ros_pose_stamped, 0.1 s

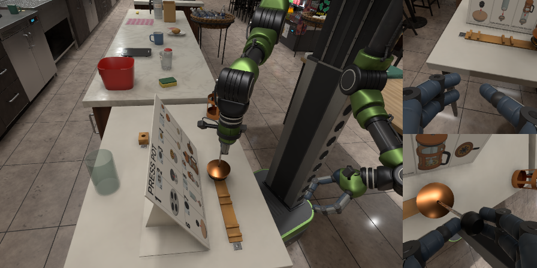R 535 103 186, -29 -50 -81, -40 -71 58, 21, tips 0 -18 145, 12 20 146, -12 19 147. L 377 370 91, 80 -19 -57, -24 -97 0, 24, tips 0 21 146, 12 -20 147, -12 -20 146. Base. Camera 885 546 642, -41 -67 -62, -88 48 5
right_pose: {position: {x: 0.5351, y: 0.1032, z: 0.1863}, orientation: {x: 0.921, y: -0.244, z: -0.078, w: 0.294}}
right_gripper: {position: 0.0207}
right_thumb: {thumb_x: 0.0000, thumb_y: -0.0182, thumb_z: 0.1446}
right_index: {index_x: 0.0115, index_y: 0.0200, index_z: 0.1460}
right_middle: {middle_x: -0.0115, middle_y: 0.0192, middle_z: 0.1465}
left_pose: {position: {x: 0.3769, y: 0.3700, z: 0.0912}, orientation: {x: 0.880, y: -0.107, z: 0.459, w: 0.054}}
left_gripper: {position: 0.0238}
left_thumb: {thumb_x: 0.0000, thumb_y: 0.0209, thumb_z: 0.1457}
left_index: {index_x: 0.0115, index_y: -0.0200, index_z: 0.1466}
left_middle: {middle_x: -0.0115, middle_y: -0.0200, middle_z: 0.1465}
base: {forward: 0.0000, left: 0.0000, turn_left: 0.000}

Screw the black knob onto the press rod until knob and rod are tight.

right_pose: {position: {x: 0.5353, y: 0.1030, z: 0.1880}, orientation: {x: 0.908, y: -0.292, z: -0.093, w: 0.286}}
right_gripper: {position: 0.0218}
right_thumb: {thumb_x: 0.0000, thumb_y: -0.0198, thumb_z: 0.1446}
right_index: {index_x: 0.0115, index_y: 0.0215, index_z: 0.1460}
right_middle: {middle_x: -0.0115, middle_y: 0.0207, middle_z: 0.1465}
left_pose: {position: {x: 0.3770, y: 0.3700, z: 0.0912}, orientation: {x: 0.880, y: -0.107, z: 0.460, w: 0.054}}
left_gripper: {position: 0.0239}
left_thumb: {thumb_x: 0.0000, thumb_y: 0.0210, thumb_z: 0.1456}
left_index: {index_x: 0.0115, index_y: -0.0201, index_z: 0.1465}
left_middle: {middle_x: -0.0115, middle_y: -0.0201, middle_z: 0.1464}
